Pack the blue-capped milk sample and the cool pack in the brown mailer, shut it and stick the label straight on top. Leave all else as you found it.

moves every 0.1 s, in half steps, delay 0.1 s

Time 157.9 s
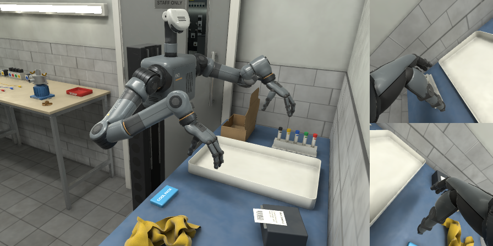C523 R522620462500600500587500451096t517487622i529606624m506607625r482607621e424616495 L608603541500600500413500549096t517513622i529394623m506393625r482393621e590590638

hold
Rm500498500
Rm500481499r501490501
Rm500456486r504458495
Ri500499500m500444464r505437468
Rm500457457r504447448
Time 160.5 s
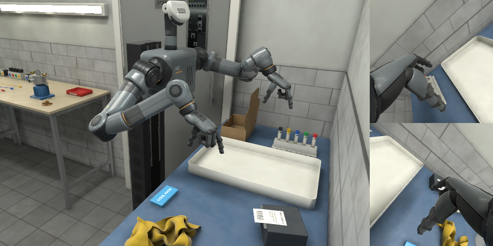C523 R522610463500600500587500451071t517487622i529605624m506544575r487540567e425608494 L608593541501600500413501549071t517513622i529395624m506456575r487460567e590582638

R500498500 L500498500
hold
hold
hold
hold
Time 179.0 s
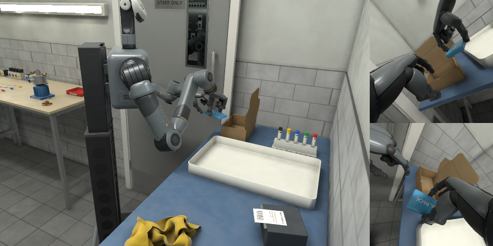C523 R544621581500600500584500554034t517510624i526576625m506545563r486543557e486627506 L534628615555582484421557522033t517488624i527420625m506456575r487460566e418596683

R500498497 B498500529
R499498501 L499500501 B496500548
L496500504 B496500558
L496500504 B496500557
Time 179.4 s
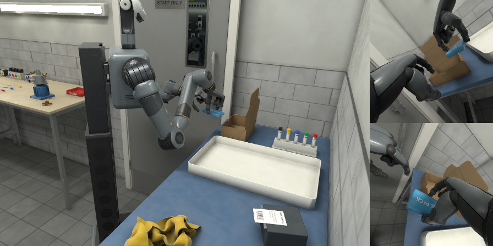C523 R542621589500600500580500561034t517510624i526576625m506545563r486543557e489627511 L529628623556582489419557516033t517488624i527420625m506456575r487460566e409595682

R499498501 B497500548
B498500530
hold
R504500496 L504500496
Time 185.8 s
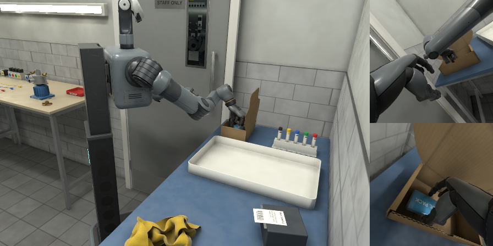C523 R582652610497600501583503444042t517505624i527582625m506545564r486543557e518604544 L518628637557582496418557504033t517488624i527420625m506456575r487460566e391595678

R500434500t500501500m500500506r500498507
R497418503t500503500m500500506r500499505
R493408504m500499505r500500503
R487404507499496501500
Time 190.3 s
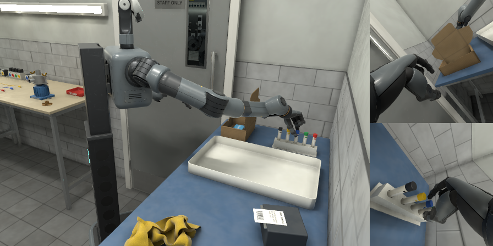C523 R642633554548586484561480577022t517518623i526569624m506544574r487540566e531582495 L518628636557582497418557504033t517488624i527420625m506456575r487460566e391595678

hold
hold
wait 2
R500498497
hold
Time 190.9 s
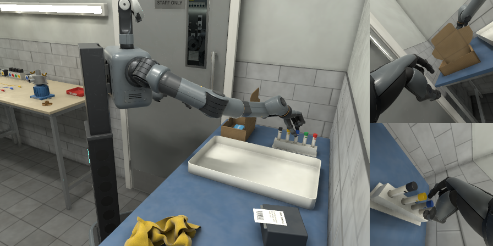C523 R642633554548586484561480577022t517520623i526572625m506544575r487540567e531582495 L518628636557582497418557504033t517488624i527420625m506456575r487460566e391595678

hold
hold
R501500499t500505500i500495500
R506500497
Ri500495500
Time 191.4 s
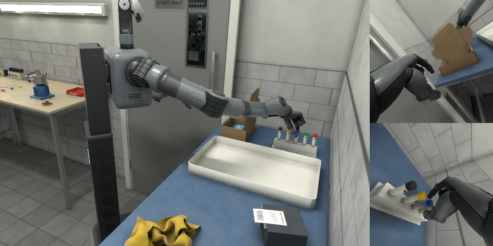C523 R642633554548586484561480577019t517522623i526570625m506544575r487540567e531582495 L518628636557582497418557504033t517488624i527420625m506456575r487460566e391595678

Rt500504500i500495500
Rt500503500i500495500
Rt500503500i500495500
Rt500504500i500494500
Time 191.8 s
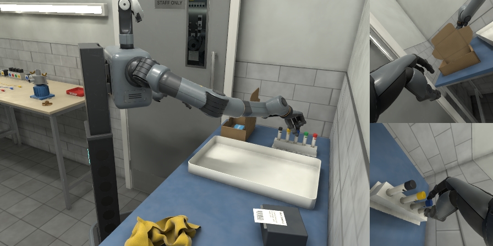C523 R643633554548586484561480577011t517526623i525564625m506544575r487540567e531582495 L518628636557582497418557504033t517488624i527420625m506456575r487460566e391595678

Ri500494500
Rt499504500i499494500
Rt500501500i500498499
Rt501504499i500495498m500500499r500500499
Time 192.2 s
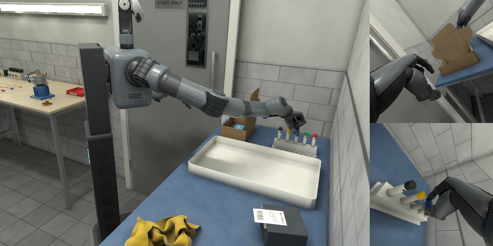C523 R643633554548586484561480577006t517529624i525559626m506544575r487540567e531582495 L518628636557582497418557504033t517488624i527420625m506456575r487460566e391595678

Rt501509497i499491496m500500497r500500497
R500494500t501511497i499490496
R500486500m500500497r500500497
R500472500i499490497m500500497r500500497
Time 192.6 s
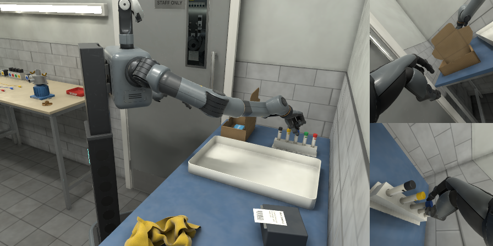C523 R643633554548586484561480577005t516530623i525558625m506544573r487540564e531582495 L518628636557582497418557504033t517488624i527420625m506456575r487460566e391595678

R499460499t502510498m500500497r500500497
R499448499m500500497r500500497
R500442500
R500430500t503510497m500500497r500500497
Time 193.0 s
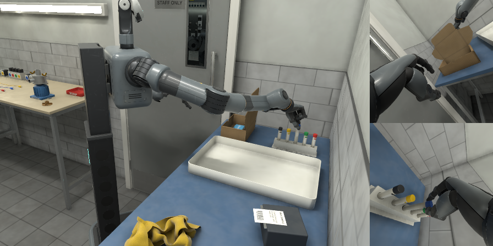C523 R643623554548586484561480576005t516530623i524558625m506544569r487540560e531578493 L518628636557582497418557504033t517488624i527420625m506456575r487460566e391595678

R497422503503504500500
R493406507507512499500e500464486
R486400511510520499500m500500497r500501499e502462487
R477398519513524499500e499472490
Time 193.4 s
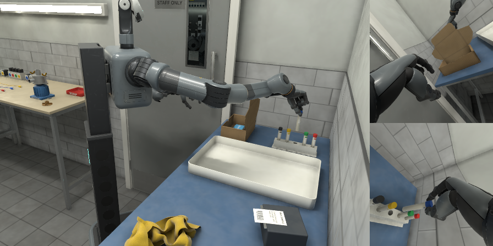C523 R642608554548586484564478573005t516530623i524558625m506544566r487540558e532571490 L518628636557582497418557504033t517488624i527420625m506456575r487460566e391595678

R468402525514526500500e503476497
R461406532514528500500i499490496m500501499r500501499
R451412539514530497500
R441422545514530497500
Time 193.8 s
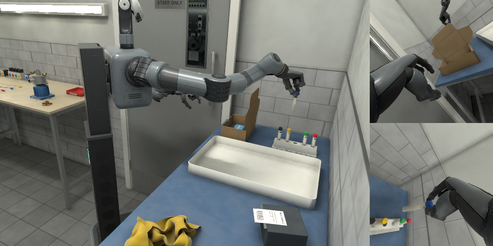C523 R634584560545588484578469554005t516530623i524558625m506545564r487542557e532565489 L518628636557582497418557505033t517488624i527420625m506456575r487460566e391595678

R435430551516530499500
R431438555516532499500
R428450555516532499500
R425462558516532499500
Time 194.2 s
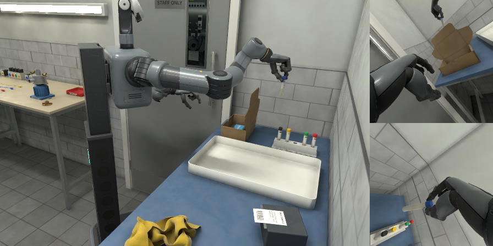C523 R619569571543589485588463530005t516530623i524558625m506545563r487542557e534563494 L518628636557582497418557504033t517488624i527420625m506456575r487460566e391595678

R422472561516532499500e519496557
R421484562516532499500e517496561
R419494563517532500500
R419508563516532502500
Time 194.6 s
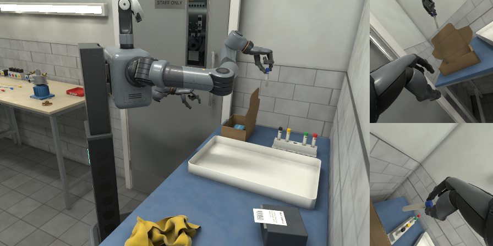C523 R602564584541590487591459503005t516530623i524558625m506545563r487542557e537563504 L518628636557582497418557504033t517488624i527420625m506456575r487460566e391595678

R421520562514532500500
R429534556513528499500e504504568
R435546554513526499500e505444540
R442562547514526500500e502404528 Le501500499
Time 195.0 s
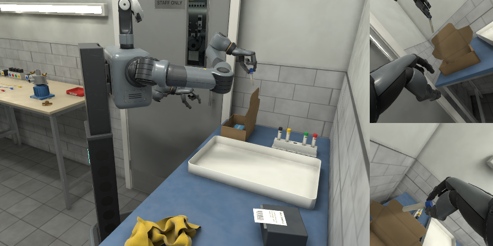C523 R586569597539591489589459478005t516530623i524558625m506545563r487542557e539565520 L518628637557582497418557504033t517488624i527420625m506456575r487460566e391595678

R450576534514528500500e498416532
R458590526514528500500e495454541
R470598521514528500500e495486544
R481604515514526500500e495498541
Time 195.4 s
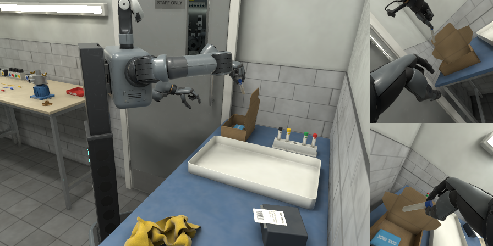C523 R576584603539592490582461459005t516530623i524558625m506545563r487542557e539549527 L518628636557582497418557504033t517488624i527420625m506456575r487460566e391595678

R490606510514522500500e493500542
R493600504511520500500e494502537
R493586501508518500500e495520532
R494566503508514500500e498530518
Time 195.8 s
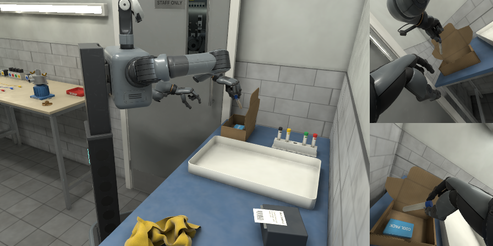C523 R573609605537592492572465440005t516530623i524558625m506545563r487542557e537549536 L518628636557582497418557504033t517488624i527420625m506456575r487460566e391595678

R497544503506508500500
R500522500503504500500
hold
hold
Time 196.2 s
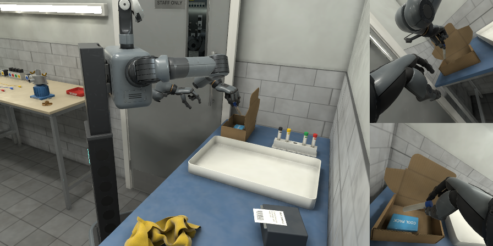C523 R573617606537593493568468435005t516530623i524558625m506545563r487542557e537555540 L518628637557582497418557504033t517488624i527420625m506456575r487460566e391595678

hold
hold
R503506497
R507514496
R516528490t504510498r500501500
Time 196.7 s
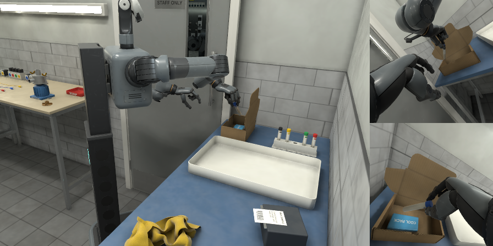C523 R573617606537593493569468435005t516530623i524558625m506545563r487542557e537555539 L518628637557582496418557504033t517488624i527420625m506456575r487460566e391595678

R524538488
R529550486
R527556485e500522503 L503498500
R523554486 L508492500
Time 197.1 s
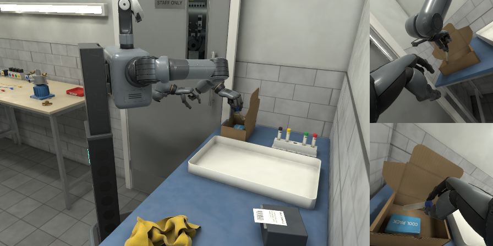C523 R578625603537593493569468435005t518530623i524558625m506545563r486543557e537559539 L518628636557582497418557504033t517488624i527420625m506456575r487460566e391595678

R517548489 L520484500500498503500
R510542487501500501500 L540472501497496506500
R505540485504500504500 L559458501496496510500
R502536479505500509500 L576446502497494511500
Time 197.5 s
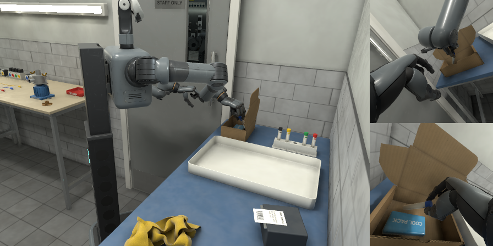C523 R582636601536593493569468435005t518530623i524558625m506545563r486543557e537564539 L523625637555583497417556503033t517488624i527420625m506456575r487460566e398594682

R499534473507500513500 L586438500497492511500
R499530473508500511500t501511497 L589436501495492513500
R498532474508500511500e505502476 L589438501495494513500
R500532480507500513500 L589444498494494511500
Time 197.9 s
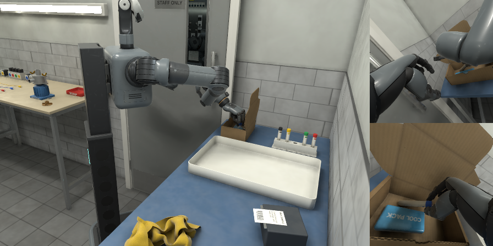C523 R582644596529596498571477433006t518529624i524558625m506545563r486543557e538567533 L541613638548588497412548496033t517488624i527420625m506456575r487460566e421589688

R503532486505500511500 L589452498494492511500e605478491
R503530489504500510500 L592462492497492511500
R505524487505500509500 L594472488497492511500
R503520489504500507500 L597484482496492510500
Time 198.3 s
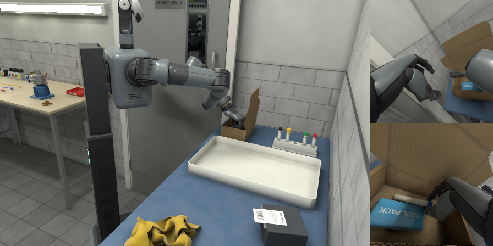C523 R582651593521598502572486432005t517530623i524558625m506545563r486543557e538568529 L560603637540592496408539490033t517488624i527420625m506456575r487460566e444584687

R503522492 L601496481496494510500
R504522490 L607508475496494510500
Rt499509498 L607516473496492510500e591484435
L607522470496492510500
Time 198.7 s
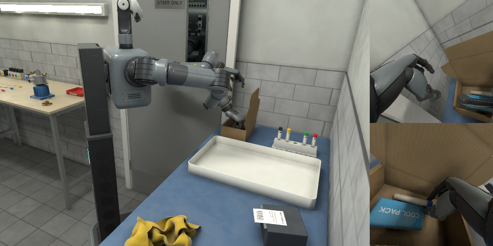C523 R582651592519598506573490432005t518530623i525558625m506545563r486543557e538568527 L581600633532595494406531484033t517488624i527420625m506456575r487460566e466582676

R503522492496502501500 L607524470496494510500
L595526472497494508500
L584522478498494507500
L561518486498496504500
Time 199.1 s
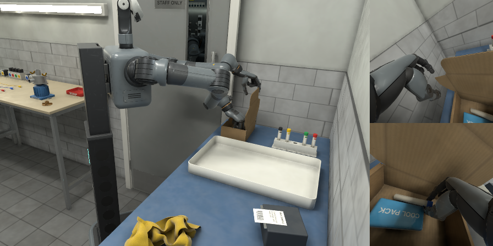C523 R582651592518598506573490432005t518530623i524558625m506545563r486543557e538568527 L602604626524597492405522479033t517488624i527420625m506456575r487460566e484577659

L537512492499496501500
L518510499
L510506502
hold
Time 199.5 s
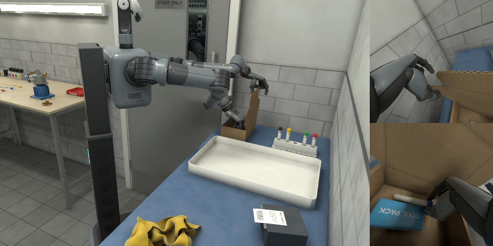C523 R582651592518598506573490432005t518529623i524558625m506545563r486543557e538568527 L610606624522597492405520476033t517488624i527420625m506456575r487460566e490575649

R502522493 L504504502
R502522493496500501500
R502520493
R502508496
R500496497
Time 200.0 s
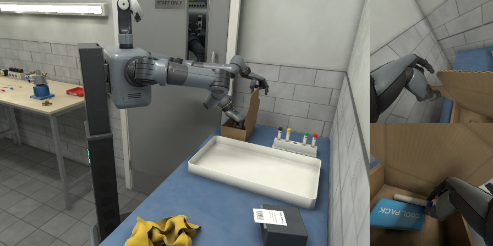C523 R582651592518598506573491432005t518530623i524558625m506545563r486543557e538568527 L610607624522597492405520476033t517488624i527420625m506456575r487460566e490575649

R497494491
R493492487
R492502489t503510498
R496512496
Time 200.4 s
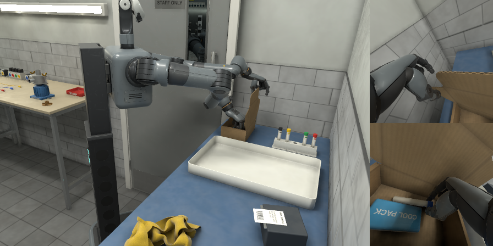C523 R582650590518598504573490432005t516530623i524558625m506545563r486543557e539567525 L611607624522597492405520476033t517488624i527420625m506456575r487460566e490575649

R501518499
R503516500
R500508500
R499502501
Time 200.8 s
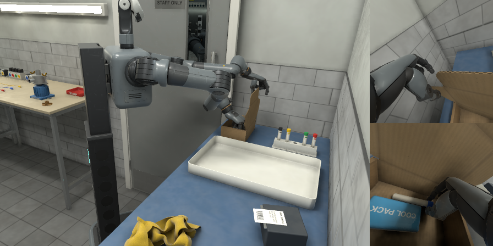C523 R581653590518598504573490432005t517530623i524558625m506545563r486543557e538569525 L611607624522597492405520476033t517488624i527420625m506456575r487460566e490575649

hold
hold
Rt502507498i499492497
Rt501502499i500497499
Rt500499500i500501500
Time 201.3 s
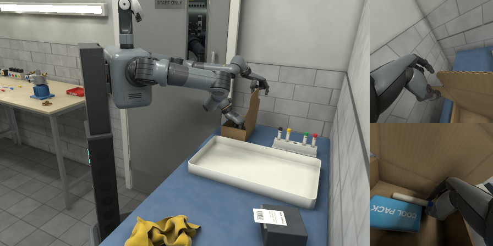C523 R581654590518598504573490432005t517530623i524558625m506545563r486543557e538569526 L611607624522597492405520476033t517488624i527420625m506456575r487460566e490575649

Rt500499500i500502500
Rt500498500i500502500
Rt500498500i500502500
R500500497t500497500i500503500 L501500499
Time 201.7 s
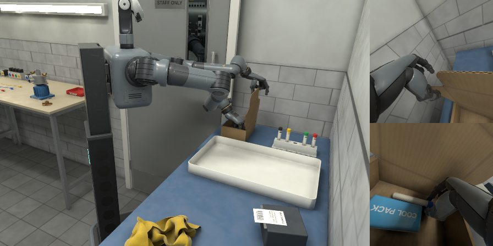C523 R581654590518598504573490432008t517528623i525560625m506545563r486543557e538569526 L611607624522597492405520476033t517488624i527420625m506456575r487460566e490575649

hold
Rt501500500i500504500m500499505r500498504 L499500499
Rt500501500m500500506r500499505
R500500500500498500500m500500506r500499505
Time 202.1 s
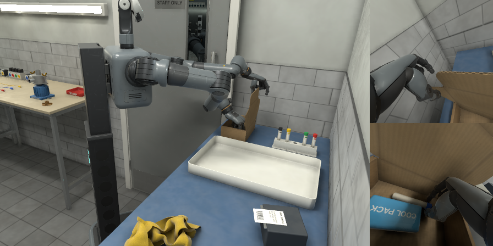C523 R581654589518598504573490432012t517526623i525563625m506545564r486543557e538569525 L611607624522597492405520476033t517488624i527420625m506456575r487460566e490575649

R500500497500486503500m500500505
R500498494503474506500m500499504r500500503
R500496492504468507500r500499504
R500496492504466507500
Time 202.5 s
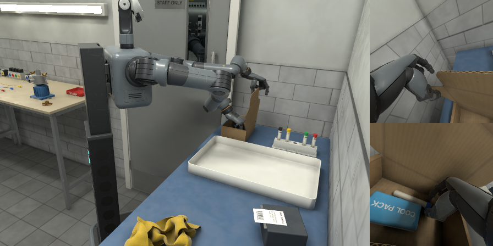C523 R581654589515599506579491440012t517527623i525565625m506544572r487541562e539568522 L611607625522597492405520476033t517488624i527420625m506456575r487460566e490575649

R502498493501466507500r500499503
R502498493501468507500
R500498497501480504500r500500499 L500500503
hold
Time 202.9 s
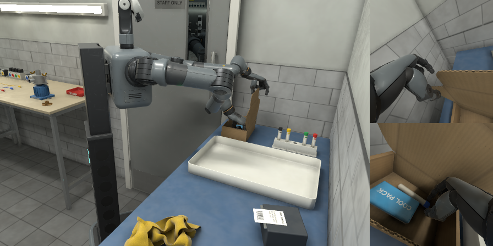C523 R581653588508599510592497461011t517527623i525565625m506544573r487540566e539564513 L611607624522597492405520476033t517488624i527420625m506456575r487460566e490575649

Rr500500499
Rm500500501
R500502500m500500502r500500501
R500504500 L499506499
R499508501r500500501 L497514500
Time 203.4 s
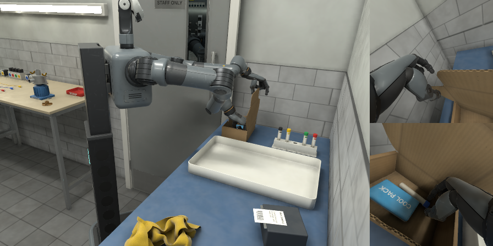C523 R581653588507599511593497464011t517527623i525565625m506544574r487540565e539564512 L611607625522597492405520476033t517488624i527420625m506456575r487460566e490575649

R499508501 L493528501
R499508499 L491540503500498500500
R499508499 L489552503
R499508499 L486556503
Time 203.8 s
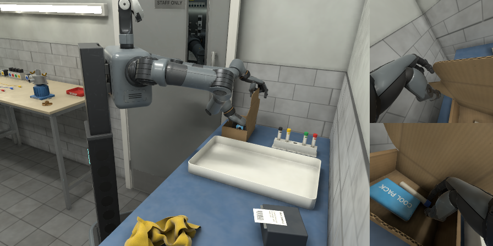C523 R581655588507599511593497464011t517527623i525565625m506544575r487540566e539565513 L610612625522597492405520476033t517488624i527420625m506456575r487460566e489578649

R499508499 L477546508e481522524
R499512499 L470530515
R499514499500500500500 L466516522500504500500
L464510523500508500500
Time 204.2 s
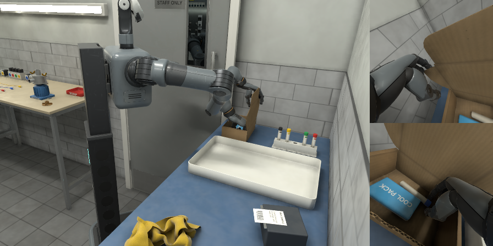C523 R581655588507599511593498464011t516527623i525565625m506544575r487540566e539566513 L605622626523597493405520475033t517488624i527420625m506456575r487460566e485583654

Rt501499501 L463506522497512500500
L464508518497512500500
L471508514497510500500
Rt502498501 L480506508500508500500i499505500
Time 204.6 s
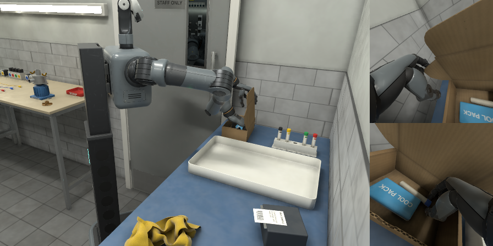C523 R580655588507599511593498465010t516529623i525566625m506544575r487540566e539566513 L596624631523597490404521483035t517488624i527416625m506456575r487460566e477586663

Rt502497501 L491504503i499506500
Rm500500501r500500501 Li499507500
Rt503497501 L501504499499500501500i499508500
Rt503496501 Li499508500
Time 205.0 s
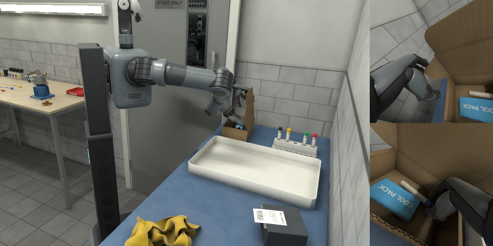C523 R580655588507599511594497465009t516529623i525566625m506544575r487540566e539566513 L593624632523597489403521486035t517488624i527416625m506456575r487460566e474587666

Li499508500
Rm500501500
Rt503495501 Li499507500
Rr500500499
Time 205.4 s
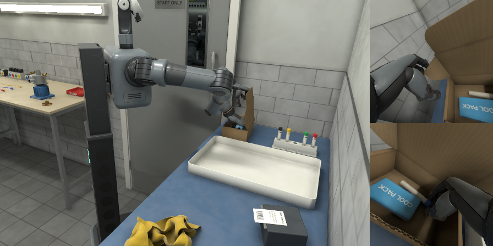C523 R580655588507599511594497465009t516529623i525566625m506544575r487540567e539566513 L593624631523597489403521486033t517488624i527420625m506456575r487460566e474587666

hold
Rt504495502
Rt504494502r500499500 Li500504499
L501504501
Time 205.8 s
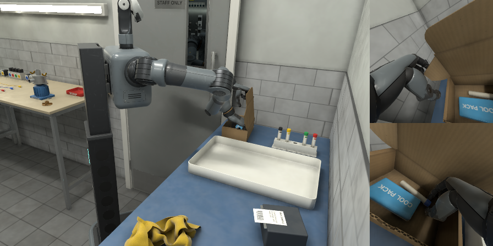C523 R580655588507599511594497465010t516528623i525566625m506544575r487540567e539566513 L593624631523597488403521486032t517488624i526421625m506456575r487460566e474587666

L496504501i500503499
Rm500499499 L486504500
Rt504493501 L475502497499504499500
L466502494499508499500
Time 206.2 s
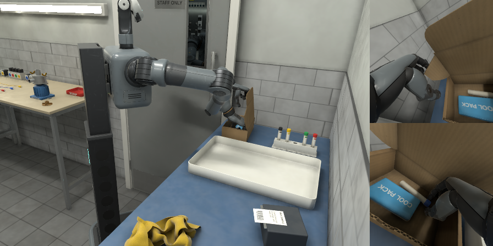C523 R580655588507599511594497465010t516528624i525566625m506544575r487540567e539566513 L592624631523597488403521486033t517487624i527420625m506456575r487460566e473587667

Rr500501500 L471498478497512500500
L484496466496518498500
Rm500500501 L498494458497520497500
Rt501498501 L508494456499520499500i500502500e514486495
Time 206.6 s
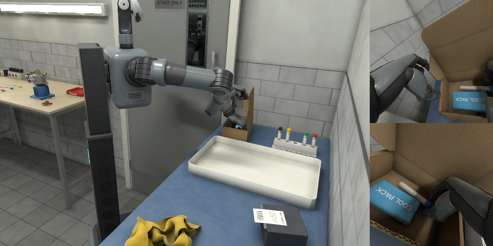C523 R581655588507599511594497465014t519524624i525565625m506543574r487540567e539566513 L585624627523596485403522494032t517487624i526422625m506456575r487460566e468589671

L518496452499520499500e523484486
Rt499503500i500498500 L525500457497518497500e526488481
Rt498503499i500501500 L531502462496516498500i500499500
Ri500501500 L533502471497514500500i500498500
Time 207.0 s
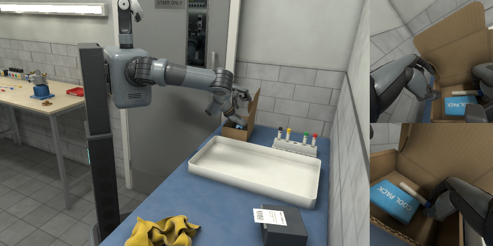C523 R581655588507599511593498464013t519524624i525565625m506543575r487540567e538566513 L587623619522596481403524506031t517487624i526424625m506456575r487460566e473586668

Rt497502499 L532504478i500497500
L526504486i500496500
Rt498501500 L516502493501500499500
Li500495501
